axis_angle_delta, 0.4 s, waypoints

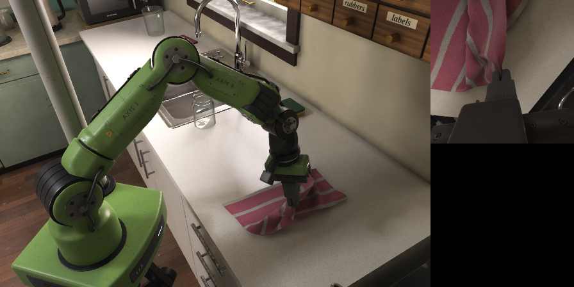R 430 253 92, 21 -9 -97, 97 -10 22, 2. Camera 469 -362 755, -28 74 -62, 95 29 -7

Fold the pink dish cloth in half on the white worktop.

position: -5.7 2.1 1.7; rotation: -0.21 -0.62 -0.75 16.7; gripper: 0.0
